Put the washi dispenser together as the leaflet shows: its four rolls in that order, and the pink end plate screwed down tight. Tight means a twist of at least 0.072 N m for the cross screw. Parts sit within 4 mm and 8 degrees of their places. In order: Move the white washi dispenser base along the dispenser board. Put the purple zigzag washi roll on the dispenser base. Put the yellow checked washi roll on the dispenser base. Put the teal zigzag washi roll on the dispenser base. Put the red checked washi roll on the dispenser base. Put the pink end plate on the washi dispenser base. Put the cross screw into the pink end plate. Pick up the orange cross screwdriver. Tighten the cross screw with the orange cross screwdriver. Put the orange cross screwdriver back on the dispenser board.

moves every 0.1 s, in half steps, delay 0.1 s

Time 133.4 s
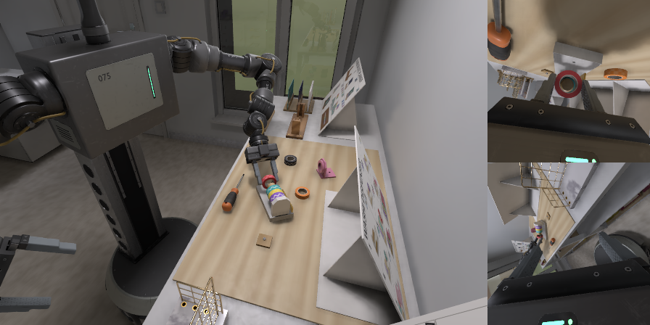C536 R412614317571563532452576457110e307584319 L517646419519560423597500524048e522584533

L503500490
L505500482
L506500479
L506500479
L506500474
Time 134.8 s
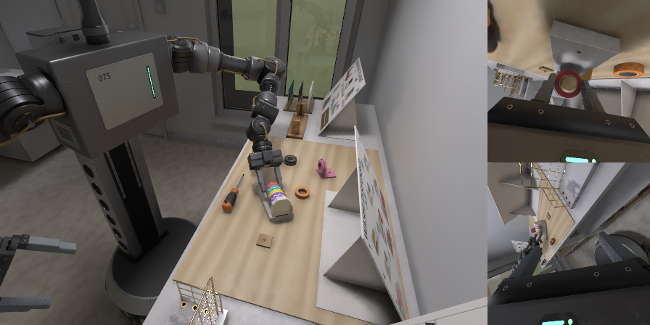C536 R412614317571563532452576457110e307584319 L520646410519560423597500524048e525585524

Le504494497
hold
hold
hold
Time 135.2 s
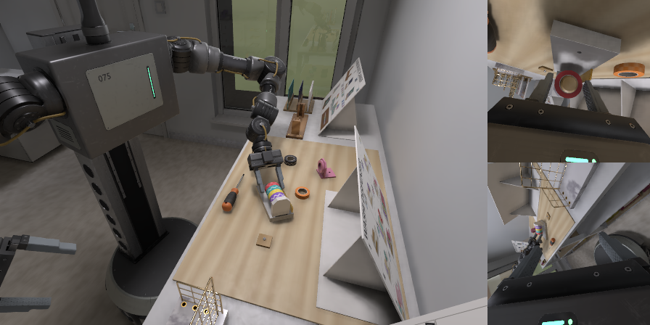C536 R412614317571563532452576457110e307585319 L520646410520560422597500525058e525585523

hold
hold
hold
R496470500 L498472508
R498438499 L496444512
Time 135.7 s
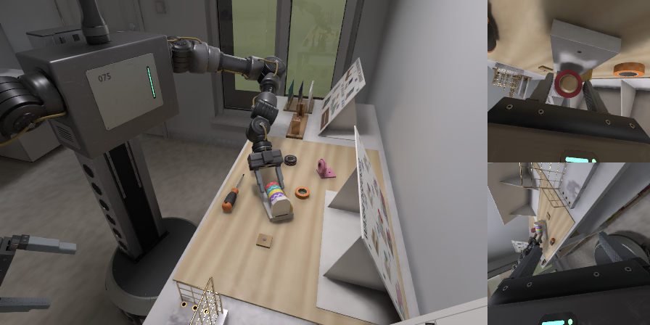C536 R412614317571563532452576457110e307584319 L520646410520560422597500525057e525584524

R532416489 L500418496
R572416478 L506416470
R603426465 L517426430
R616438460 L523442402502502501500
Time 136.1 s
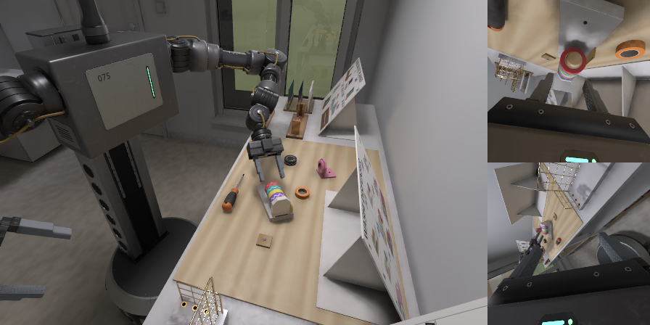C536 R420598315571563532452576457110e316568309 L520631408520559422597500525057e529574519

R619448460 L524456387e520462385
R621452460e602368462 L524462382e513466381
R624462460 L524470382e505472384
R625474462 L525474385
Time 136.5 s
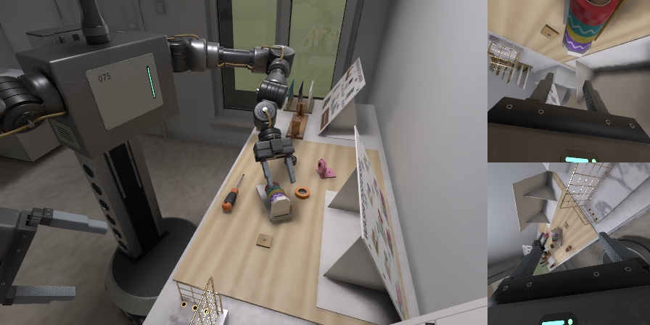C536 R443588307570563532451576457110e335541302 L525622386519560422597500524057e532568497

R610488464 L522478399
R585500474 L517486421
R548504484 L510492458
L501494485
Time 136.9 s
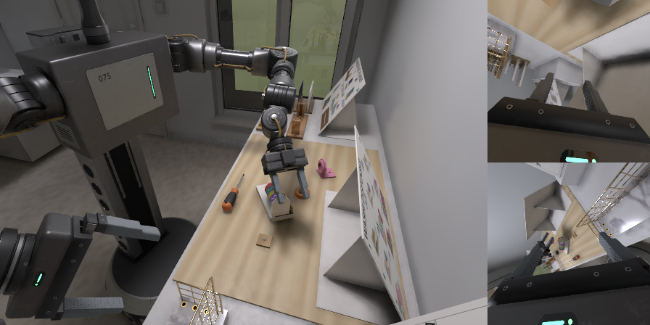C536 R463586301570563532451576457110e353532299 L530619367519560423597500524057e531566482

hold
L499498502
hold
B500500503
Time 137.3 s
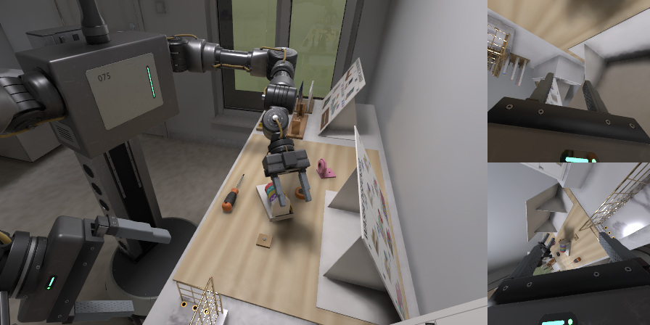C536 R464586301571563532452576457110e353532299 L530618367519560422597500524057e531566481

B500500511
B500500523
R503500504 B500500535
L503500504 B500500547
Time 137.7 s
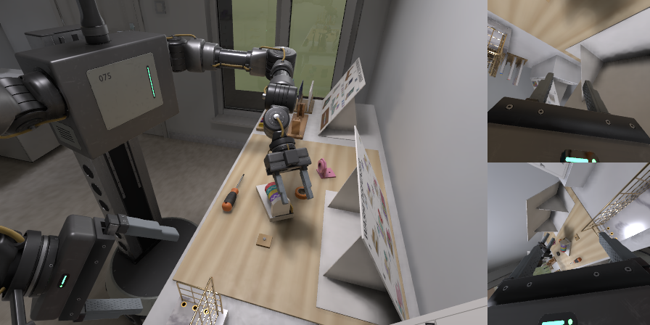C536 R470586304570563535454576455110e362532298 L533618372523560423596500528057e529566489

R505500503 L503500504 B500500557
L502500505 B500500565
B500500573
R501498503 B500500578
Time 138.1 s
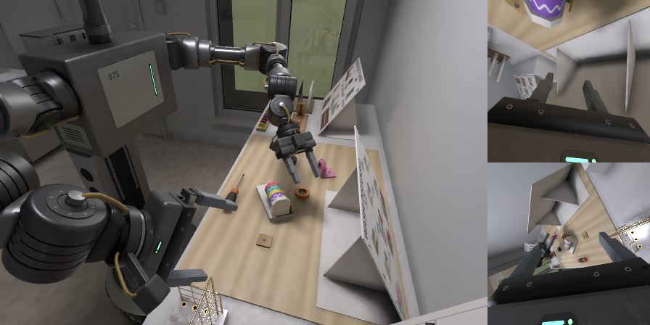C536 R495586320563563546462576448110e391532296 L545619398535560428590500544057e520566515

L501500503 B500500581
L501500503500498500500 B500500583
B500500582
L498498499 B500500580
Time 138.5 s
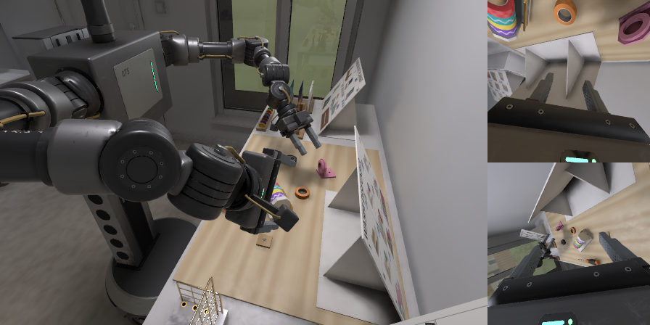C536 R523586349551563559475576440110e427532301 L554619437551560439577500564057e502566544

B500500574
B500500569
B500500561
B500500552
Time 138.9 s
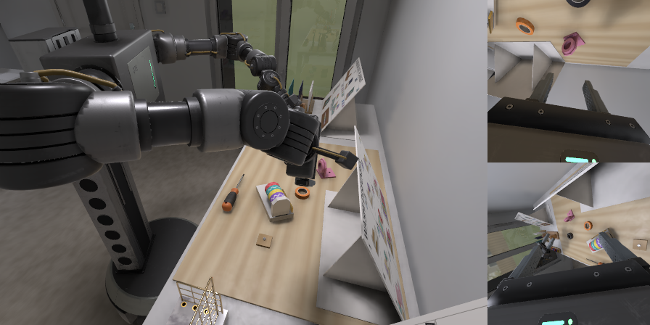C536 R541586380537563568488576436110e457532312 L553618472563560451562500579057e482566565

R498500499 L499500497 B500500540
R497500496 B500500529
R498500495 L500500496 B500500516
R498500495 L500498496500502500500
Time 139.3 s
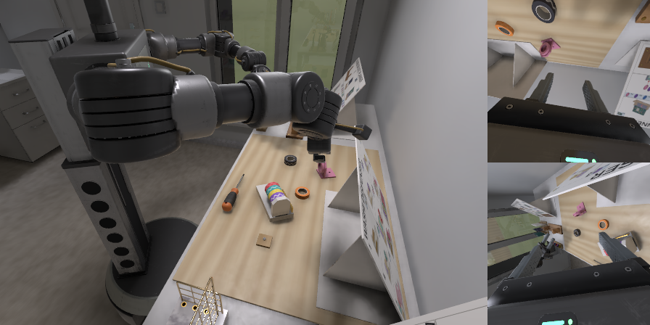C536 R548586396530563572495576435110e469532319 L550619489568560457553500585057e472566573

hold
R499500497
hold
hold
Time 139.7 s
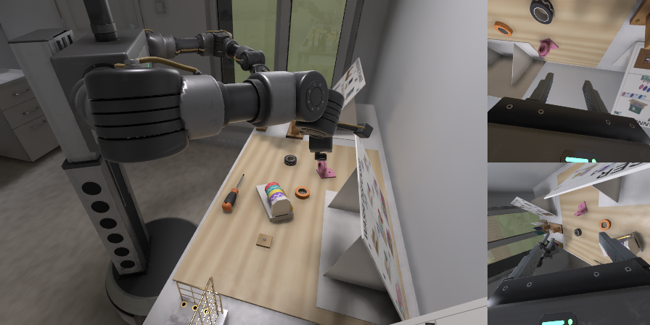C536 R548586396530563572495576435110e469532318 L550618489567560457554500584057e471566573

hold
hold
R498500495498500499500
R498498490497500496500
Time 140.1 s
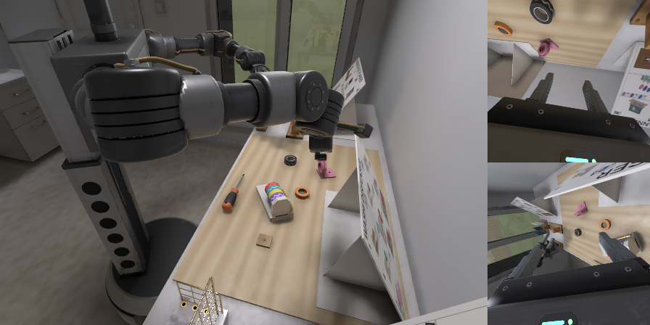C536 R548586396530563572495576435110e469532318 L550618489567560457554500584057e472566573

R497496483496500496500
R496496478496498494500
R494494472495498493500e482494491
R492496467494498490500e477492488
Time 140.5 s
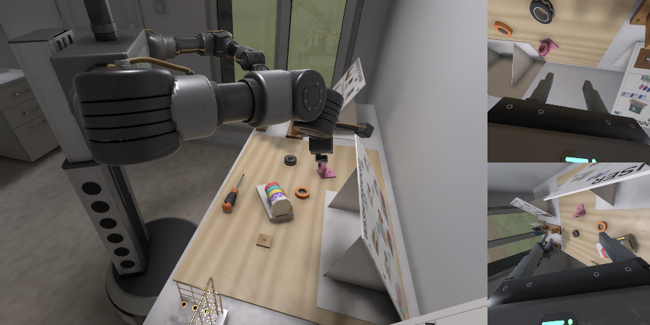C536 R547586392532564570498574433110e466532316 L550618489567560457554500584057e472566573

R492494462492498489500e473490486
R490496457490498488500e471494486
R488496453490498488500e468498484
R484498452490496488500e464498482
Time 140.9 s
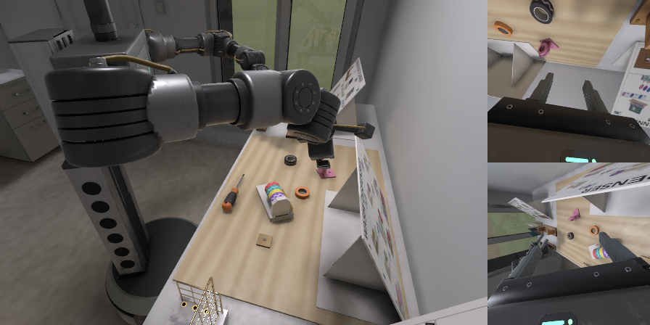C536 R546585385535565567504571429110e462531314 L550618489567560457554500584057e472566573

R482498451489494486500e463500481
R481500450488494485500e462508478
R478504451489494486500e460512477
R475506452489492486500e461512480
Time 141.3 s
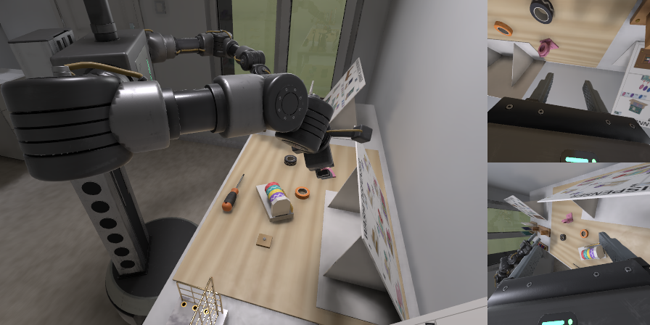C536 R543585375540566564514565425110e455532310 L550618489567560457554500584057e472566573

R474510453489490486500e459516479
R472512459490490484500e459522479
R471516465490488484500e461526480
R470520471490484484500e466528483
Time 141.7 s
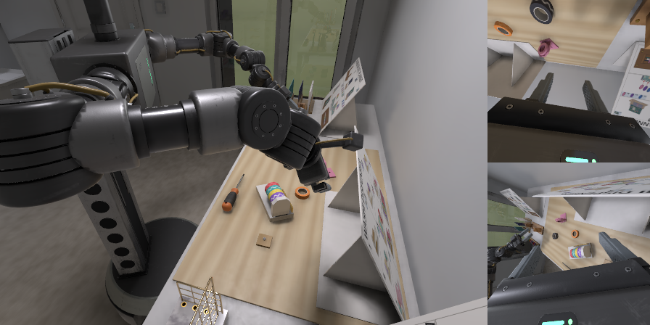C536 R537587365543565562527557422110e444537305 L550618489567560457554500584057e472566573

R470524480490482484500e471538483
R470526489490480484500e474540485
R470530498490478484500
R471532508491476482500
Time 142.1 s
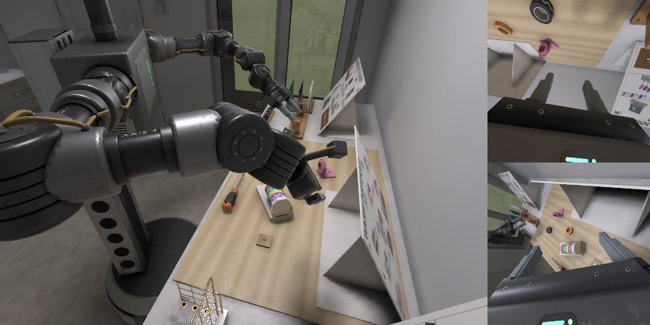C536 R532592362542565564541549423110e440543302 L550618489567560457554500584057e472566573

R473530518492474480500e490548493
R475530528492470480500e500552496
R477528537492466480500e512552499
R477528545492464480500e518546500
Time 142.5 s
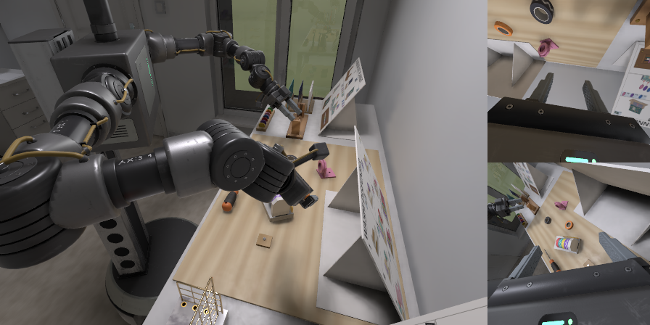C536 R526598367537562569564536432110e439554300 L550618489567560457554500584057e472566573

R480524553491462478500e521546504
R480522557489460477500e529544506
R482518563490458475500e533538510
R484514563489456474500e540528514
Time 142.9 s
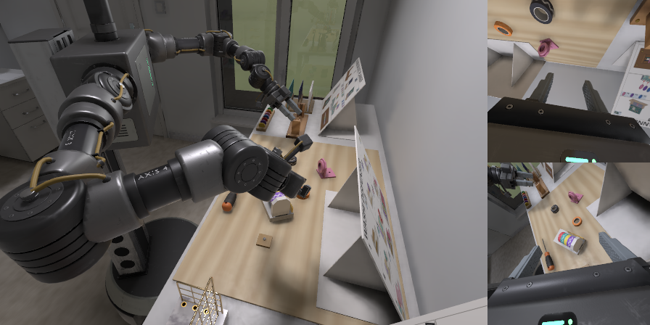C536 R522602376529562573582523448110e442561301 L550618489567560457554500584057e472566573

R481512564489456474500e542522515
R481506564487456473500e546512516
R480504562487454473500e548510520
R482500558486454470500e548500520
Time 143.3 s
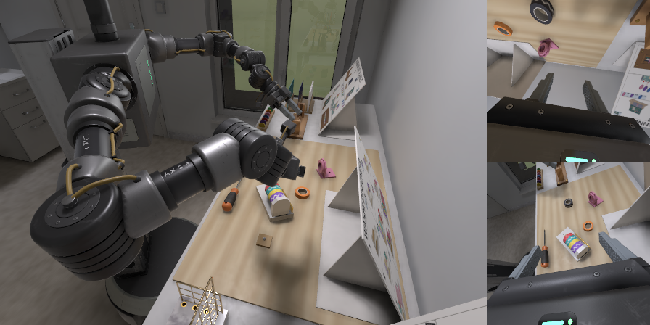C536 R519605389518563575597503474110e450565304 L550618489567560457554500584057e472566573

R481500551485454472500e547494522
R481498546485454472500e547486522
R481498542485454472500e547482522
R482498536482456473500e544476524
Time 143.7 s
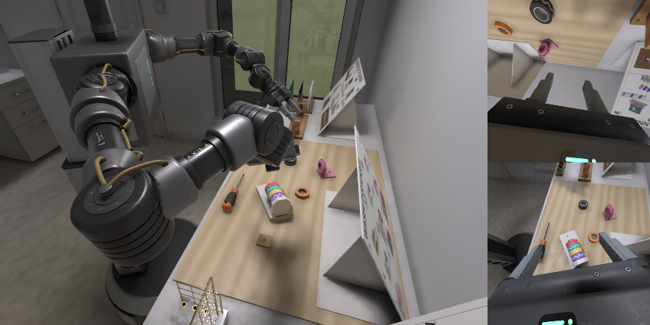C536 R515605400506569572597480510110e462563309 L550618489567560457554500584057e472566573

R483496529482460473500e539470520
R485494521481460475500e538468522
R487496516483462476500e530462520
R490494511482464478500e529462522
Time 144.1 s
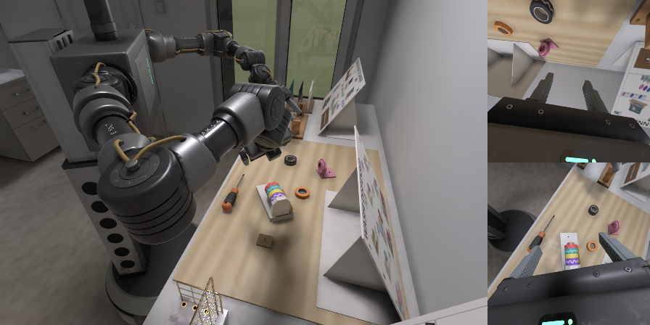C536 R511604405500576565586467539110e469557314 L550618489567560457554500584057e472566573

R490494506481468479500e526464520
R490494502483470480500e520462519
R492494498484472483500e515460514
R494494495486474484500e512466515
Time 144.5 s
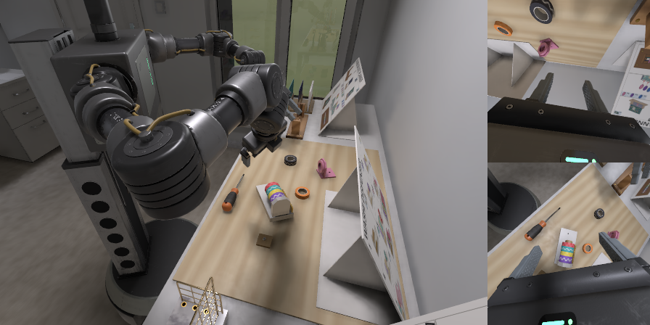C536 R510603405499583556572462558110e472552317 L550618489567560457554500584057e472566573

R496494494485476486500e514470516
R496494494486480488500e510468512
R496494494488484489500
R497494492489486490500e503474508
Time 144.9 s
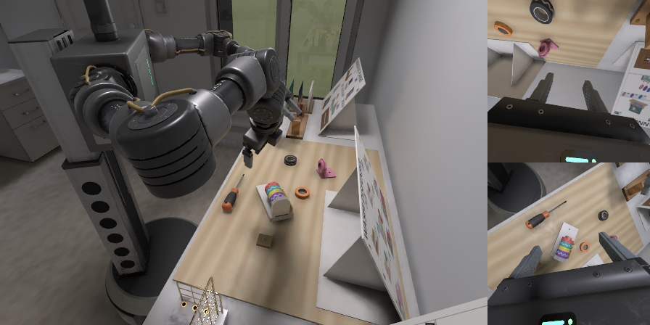C536 R509602404499588547557462573110e475544320 L550618489567560457554500584057e472566573

R497496492490488493500
R499496493494490495500
R500498496495494497500
R501498498
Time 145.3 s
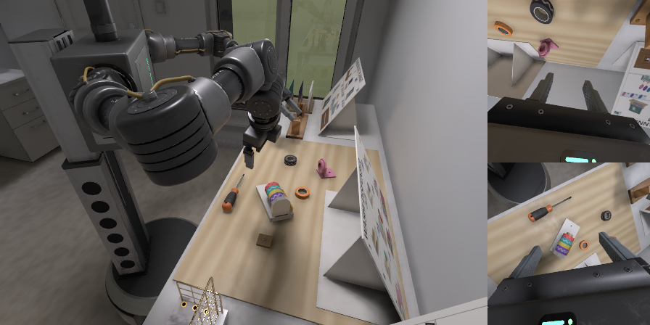C536 R509601402500590543550463578110e475541321 L550618489567560457554500584057e472566573

R500498500
hold
hold
R524512519492490489500e527484527
R553524541481480479464
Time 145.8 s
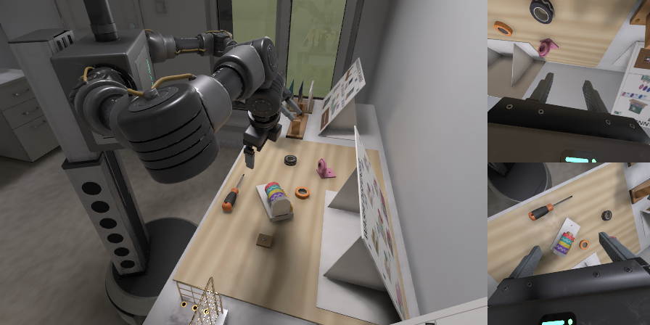C536 R509601402500591542550464579110e477540322 L550618489567560457554500584057e472566573

R580540563475474474500
R593550574475474474500
R596558576477476475500
R597560574479478476500e575504617
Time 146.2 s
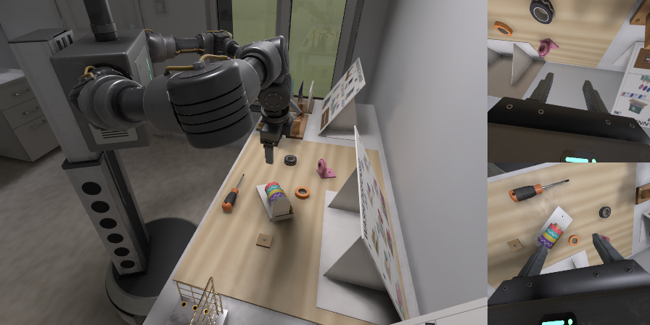C536 R524609415509595528529470591074e494537343 L550619489567560457554500584057e472566573

R594562575480480477500e566514617
R598562577482482478500e557516618
R596564576482482478500
R597568574480480477500
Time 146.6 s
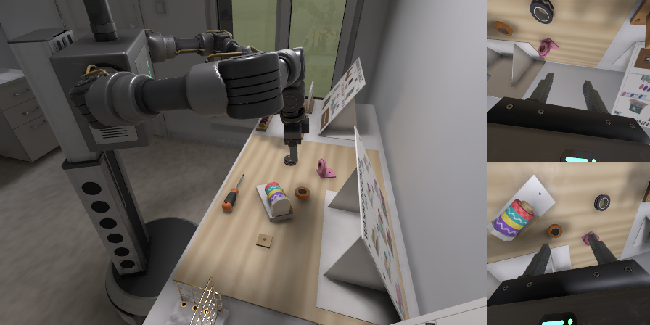C536 R540620427518596519515478596074e503539360 L550618489567560457554500584057e472566573

R596572571480478474500
R593570565478476473500
R580566550480478474500
R561556535480480477500
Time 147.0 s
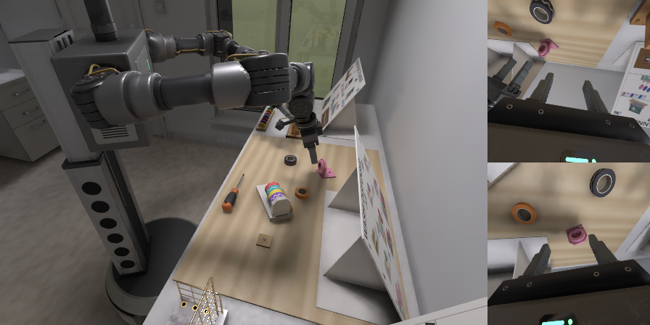C536 R561635443533594508495493600074e510549390 L550618489567560457554500584057e472566573

R535536515488488485500
hold
hold
hold
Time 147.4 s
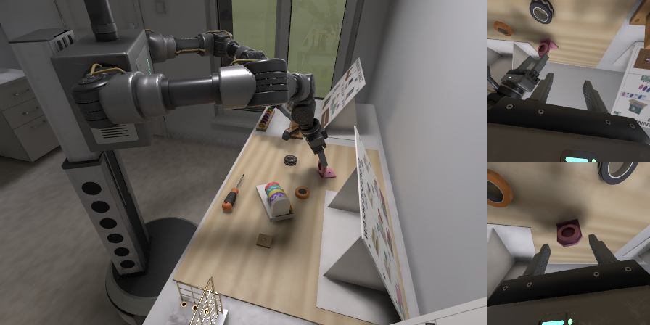C536 R567641446540592504488500599074e511552395 L550618489567560457554500584057e472566573

R500500500501500498500
hold
R500500500
hold
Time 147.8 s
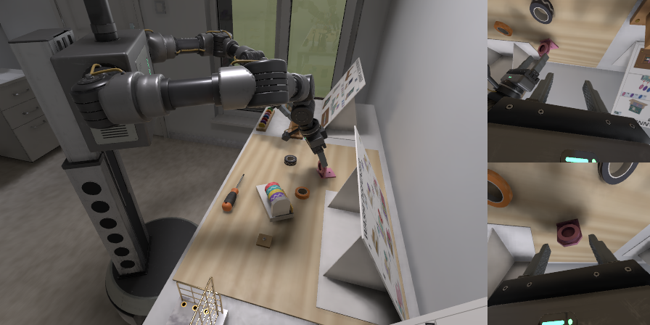C536 R567641446541591505488500599074e511552395 L550618489567560457554500584057e472566573

hold
R508514502
R514530503
R516538504
R516536504
R514530503
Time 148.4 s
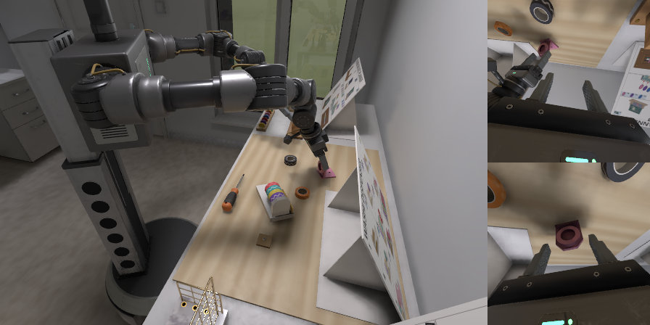C536 R569645447540591505488500599074e511556397 L550618489567560457554500584057e472566573

R513530502
R508518502
hold
hold
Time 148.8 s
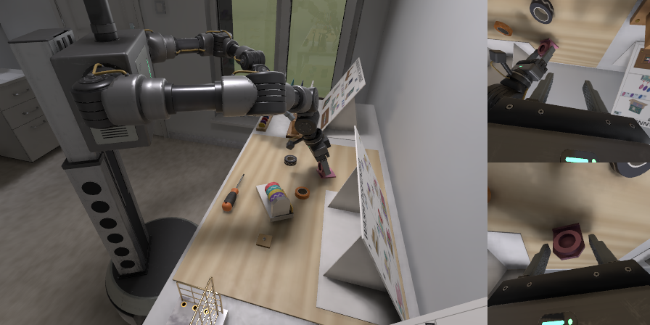C536 R572651447540591505488500599074e511560400 L550618489567560457554500584057e472566573

R498498499500500500474
hold
hold
hold
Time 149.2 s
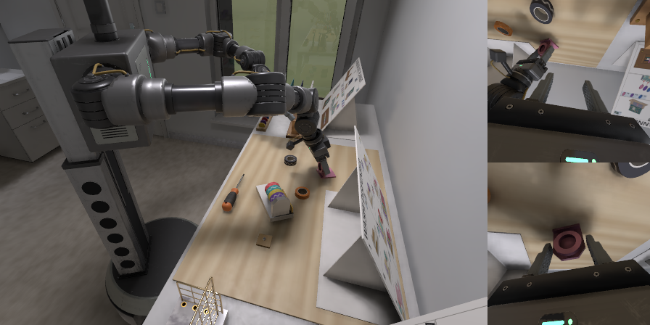C536 R572651447540591505488500599056e511560399 L550618489567560457554500584057e472566573

R500500500
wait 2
R495470497500498500490
R485440495500492500500
R462412487500464500500e496420428
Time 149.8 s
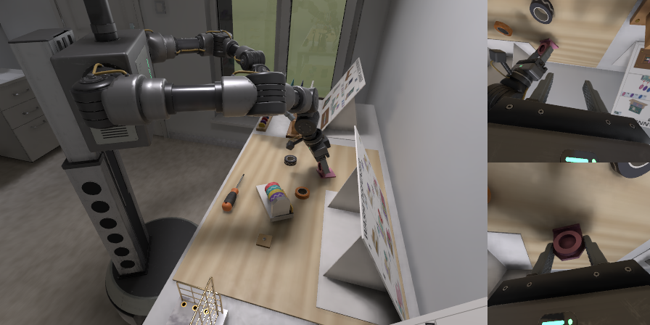C536 R571648447541591505487500599055e511556397 L550619489567560457554500584057e472566573

R432414479500434500500e488414391
R407426466500416500500
R391448458501410503500
R381472451501412503500
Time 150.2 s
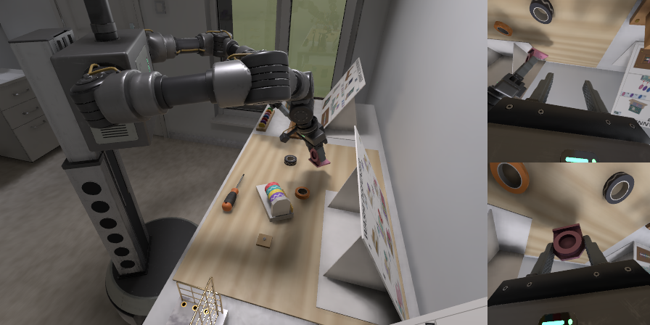C536 R558632442536591521447501585055e507542374 L550618489567560457554500584057e472566573

R380490450501414503500
R379508447501414503500
R382522445499412502500e462504411
R390542442499408502500e467514427
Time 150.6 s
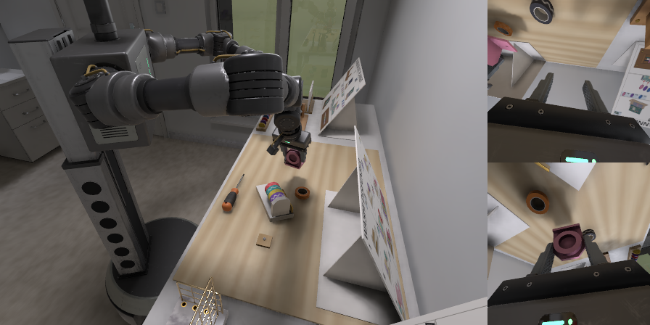C536 R537630433520591536412500548055e502540357 L550618489567560457554500584057e472566573

R407552444501408503500e477538444
R435558451501422503500
R464554461502442501500
R484538478500468500500
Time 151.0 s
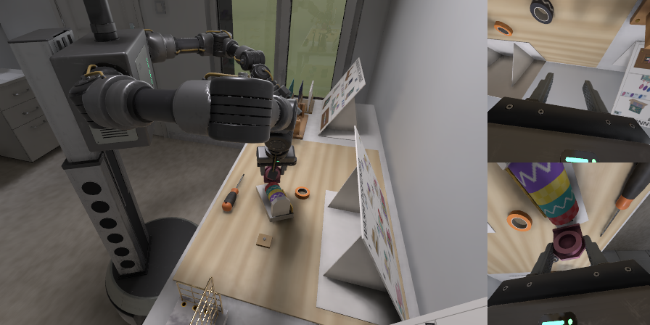C536 R518641421494591540401500486055e497547345 L550618489567560457554500584057e472566573

R493516492500486500500
hold
hold
hold
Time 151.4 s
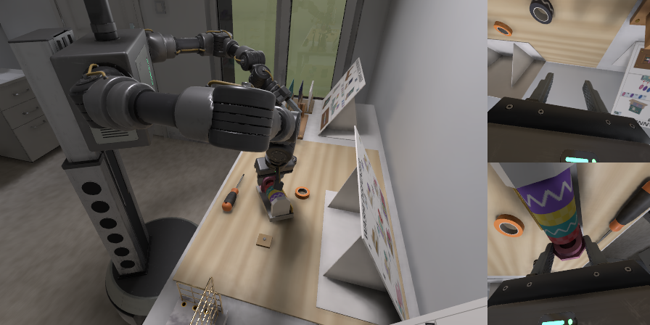C536 R517644420490591540403500476055e497548345 L550618489567560457554500584057e472566573

hold
hold
R502506496
R504512493500498500500e499518497
R505512489e496522489
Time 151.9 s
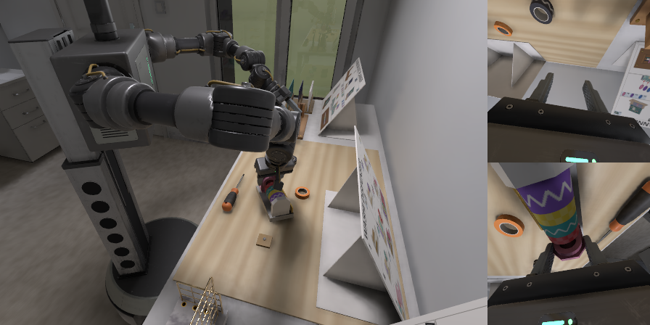C536 R517644419490591540403500476055e497548345 L550618489567560457554500584057e472566573

R504504488e494518486
R504500488
R502500487
hold
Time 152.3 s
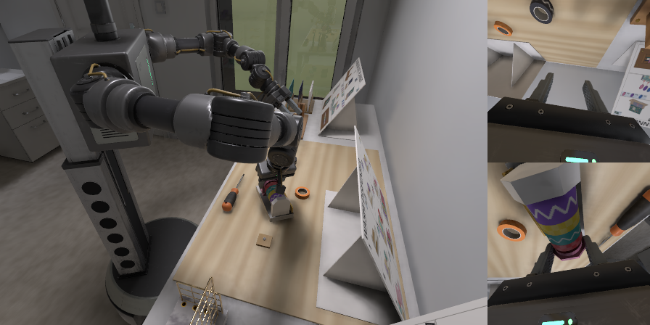C536 R518646417490591540403500476055e497552343 L550618489567560457554500584057e472566573

hold
hold
hold
R502500496500500500510
R502500496500500500509
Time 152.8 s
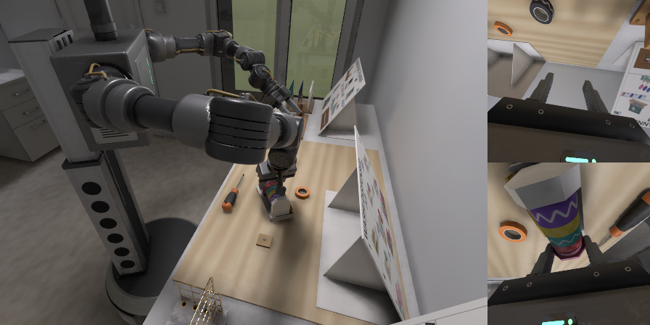C536 R518646417490591540403500475055e496552342 L550618489567560457554500584057e472566573

hold
hold
hold
hold
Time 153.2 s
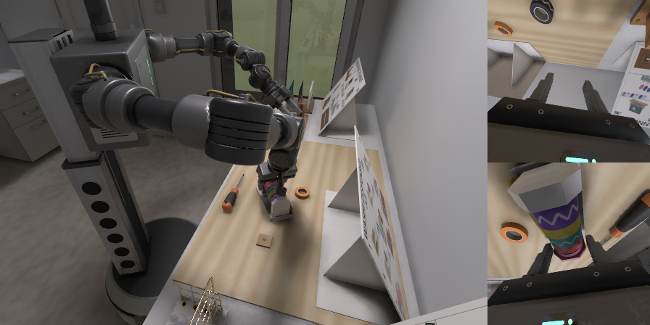C536 R519646416490591540403500475064e496552342 L550618489567560457554500584057e472566573

hold
hold
R501474489
R500448478497502501500
R482432464493512501500
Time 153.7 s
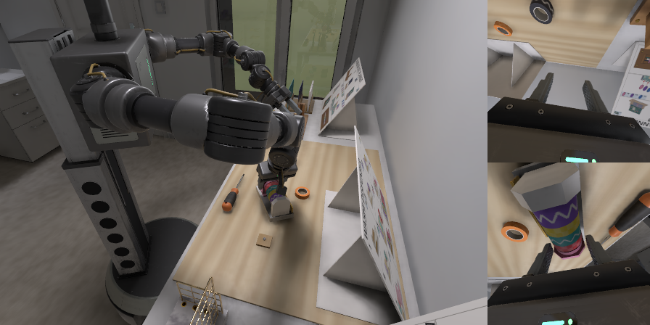C536 R519641414490591540403500476064e495549340 L550619489567560457554500584057e472566573

R457438451486524502460
R444460425479538503500
R444486398471550503500e447476446
R457516382470554505500e448494447
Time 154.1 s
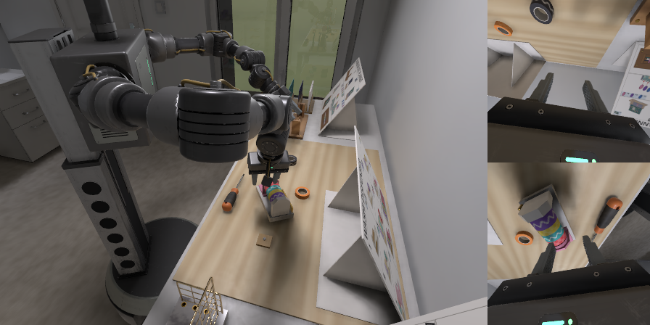C536 R510633400497596529400497499038e485543330 L550618489567560457554500584057e472566573

R473534376470552507500e458520454
R490552378470552507500
R505564388468552506500
R516566416473544504500
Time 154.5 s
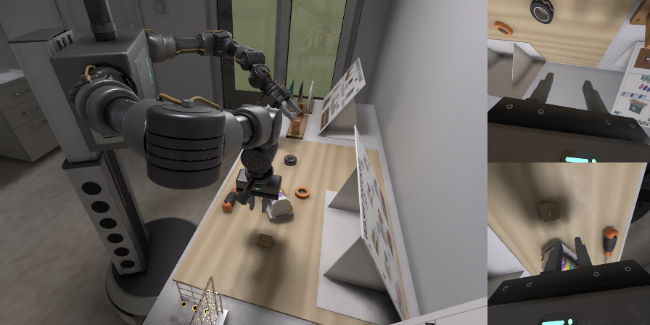C536 R507642377500599510406497535024e479547323 L550618489567560457554500584057e472566573

R524556445479534503500
R518536473487520500500
hold
R501502498
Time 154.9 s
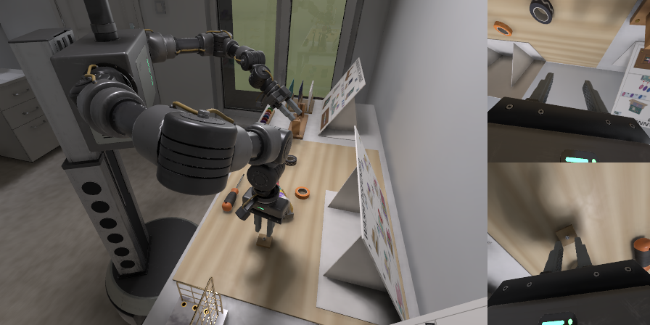C536 R511649370500600500413500550024e482550325 L550619489567560457554500584057e472566573

R498498499500500500500
R500500500
hold
hold
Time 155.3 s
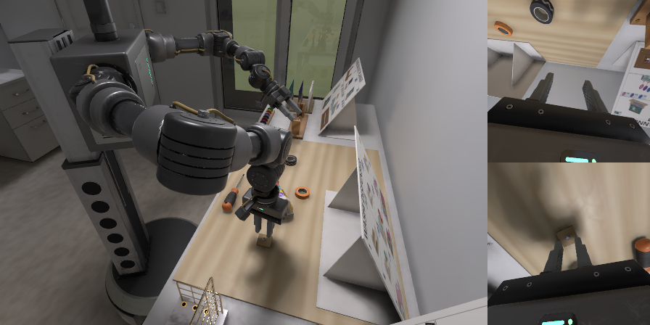C536 R510649370500600500413500550024e482550325 L550618489567560457554500584057e472566573

hold
R503518499
R504536500
R504542500e507532504
R502530501e504528502
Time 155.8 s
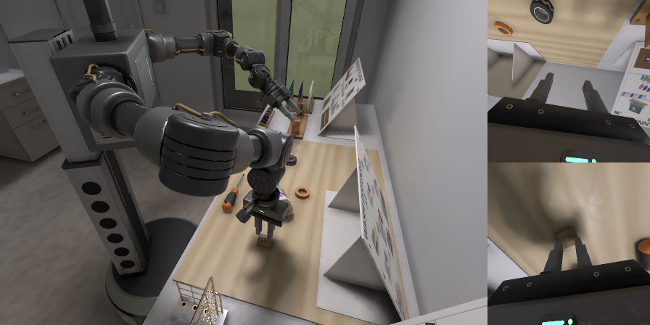C536 R511654370500600500413500550024e483554326 L550618489567560457554500584057e472566573

R500514500e500518500
R498504499
hold
R500500500500500500493
